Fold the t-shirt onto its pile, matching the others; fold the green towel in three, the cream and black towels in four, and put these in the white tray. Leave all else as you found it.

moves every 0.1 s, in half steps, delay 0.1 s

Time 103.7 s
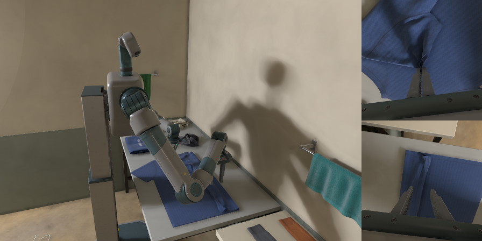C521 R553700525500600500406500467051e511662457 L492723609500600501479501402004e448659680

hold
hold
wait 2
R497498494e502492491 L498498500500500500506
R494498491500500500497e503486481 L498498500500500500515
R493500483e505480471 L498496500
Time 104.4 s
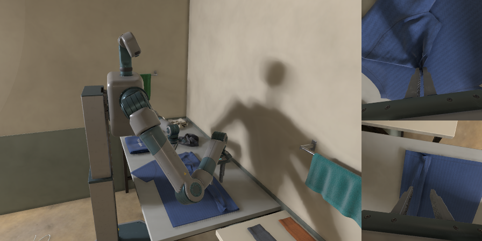C521 R553700524500600500406500467051e511662457 L491723608500600501478501402018e447660680

R491500475e503478463 L498492498500500500503
R487502466e502470449 L496478499
R484502456500500500496e500458435 L493464497500500500504
R479504445e499444419 L489454498
R475506435e496432405 L483452495500504500500
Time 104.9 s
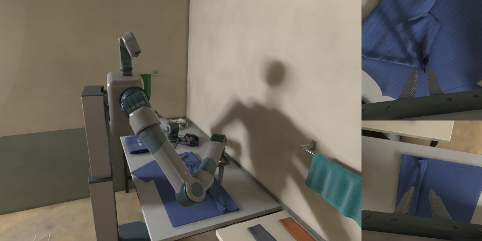C521 R551700518501600499406500467044e511657448 L491720608500600501478500402026e448659681

R471510422e481436402 L477460488500514500500
R469512414502502502496 L472470481500522500504
R466518407 L467480468500530500500
R465520403 L463486456500534500500e523506481
R463524403 L460490442498536500500e529514468
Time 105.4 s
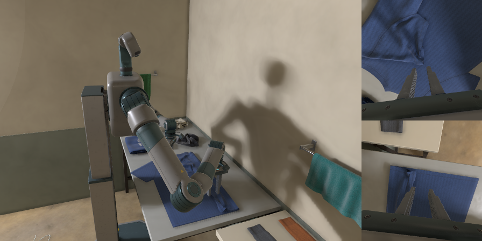C521 R545703502500600500406500467040e507645429 L486713605500600500467500406030e450658681

R466524407500500500497 L457492433498534500503e535518459
R467526415 L456494427498532500500e551514456
R471524422 L457494427500530500500e569502456
R475522434500502500500 L461496432500526500500e575494457
R479520443 L464496440500522500500e573490457
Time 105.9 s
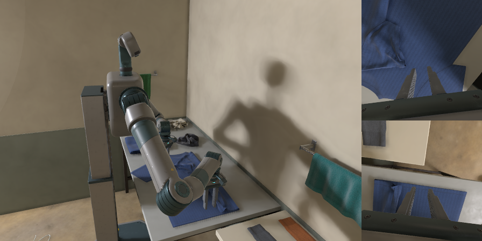C521 R539708484500600501405500467037e495634413 L478712591500600500446500416033e458661673

R482516457 L468498451498516500500e560492462
R483512467500500500497 L474498460498512500500e549494468
R487508476 L480498471498510500500e540492474
R490506481 L486498478e533492479
L491498485500504500500e524492487
